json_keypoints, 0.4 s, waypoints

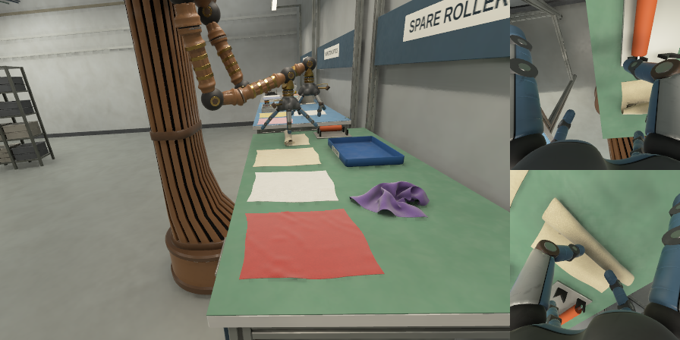R 506 24 882, 0 1 -100, 2 100 1, 61, tips 0 -40 179, 146 0 157, 1 41 179, -146 0 158. L 642 235 932, 0 -1 -100, 64 -77 0, 140, tips 0 80 178, 140 0 163, 0 -79 179, -146 0 157. Base. Camera 436 -1435 1186, -9 93 -34, 100 7 -7
{"right": {"points": [506.3, 23.5, 1002.2, 505.8, -16.4, 882.0, 507.1, 64.7, 882.4], "thumb": [0.0, -40.1, 179.5], "index": [146.3, 0.0, 157.2], "middle": [0.8, 40.7, 179.3], "ring": [-145.7, 0.0, 157.9]}, "left": {"points": [641.8, 236.1, 1052.3, 692.4, 173.8, 932.6, 591.1, 297.0, 932.0], "thumb": [0.0, 79.9, 178.5], "index": [140.1, 0.2, 162.7], "middle": [-0.2, -79.2, 179.0], "ring": [-145.6, -0.2, 157.3]}, "base": [0.0, 0.0, 0.000]}

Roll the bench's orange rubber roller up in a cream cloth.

{"right": {"points": [478.6, 23.2, 996.4, 477.9, -16.0, 876.3, 479.0, 63.2, 876.6], "thumb": [0.0, -39.1, 178.5], "index": [146.2, 0.0, 157.3], "middle": [0.6, 40.4, 179.1], "ring": [-145.7, 0.0, 158.1]}, "left": {"points": [641.5, 235.5, 1052.5, 692.2, 173.2, 932.8, 590.6, 296.7, 932.2], "thumb": [0.0, 80.2, 178.5], "index": [145.7, 0.2, 157.0], "middle": [-0.2, -79.3, 178.9], "ring": [-145.6, -0.2, 157.2]}, "base": [0.1, 0.1, 0.000]}
